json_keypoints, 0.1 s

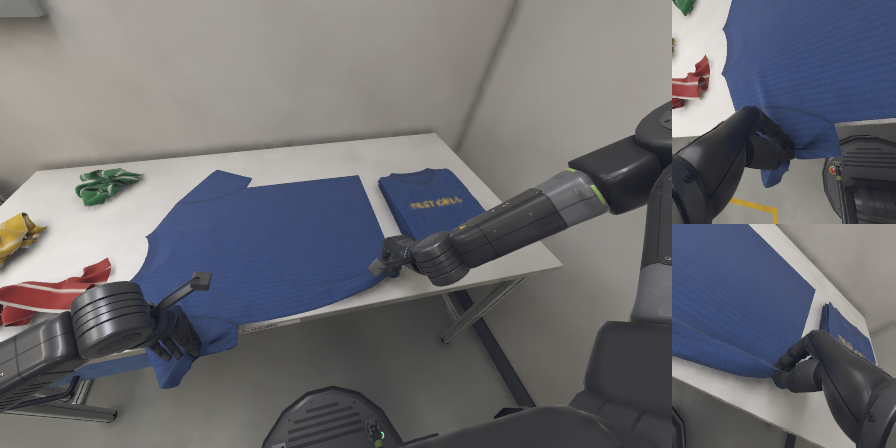R 386 -221 836, 0 0 -100, 100 0 0, 0, tips 16 40 125, 21 54 127, 6 54 127, -13 47 121, -28 49 110. L 295 229 836, -34 -17 -93, -82 -43 38, 0, tips 15 -37 126, 22 -52 126, 6 -53 126, -13 -47 122, -27 -49 110. Base. Head -12 45. Camera 97 -17 1366, 65 -15 -74, -21 -98 1
{"right": {"points": [386.6, -221.5, 955.7, 376.4, -221.4, 835.7, 396.4, -221.4, 835.7], "thumb": [15.9, 40.2, 125.2], "index": [21.4, 54.1, 126.6], "middle": [5.9, 53.8, 127.0], "ring": [-12.5, 47.1, 121.5], "little": [-27.6, 48.8, 109.6]}, "left": {"points": [335.3, 250.3, 946.7, 286.7, 225.1, 839.5, 303.1, 233.7, 831.9], "thumb": [15.2, -37.5, 125.5], "index": [22.0, -51.7, 126.1], "middle": [5.7, -52.7, 125.9], "ring": [-12.6, -46.9, 121.5], "little": [-27.2, -49.1, 109.5]}, "base": [0.0, 0.0, 0.000], "head": [-0.208, 0.785]}

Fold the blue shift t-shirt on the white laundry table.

{"right": {"points": [363.8, -224.7, 955.0, 353.3, -224.6, 835.1, 373.4, -224.6, 835.0], "thumb": [20.3, 78.7, 104.4], "index": [19.0, 31.4, 115.9], "middle": [4.8, 40.2, 120.5], "ring": [-12.5, 47.2, 121.1], "little": [-27.5, 48.8, 109.6]}, "left": {"points": [322.1, 250.9, 942.2, 264.9, 222.2, 840.2, 280.9, 230.5, 830.9], "thumb": [20.1, -78.2, 104.4], "index": [19.1, -29.5, 115.0], "middle": [5.1, -40.9, 119.8], "ring": [-12.5, -46.6, 121.2], "little": [-27.1, -49.1, 109.5]}, "base": [0.1, -0.2, 0.000]}
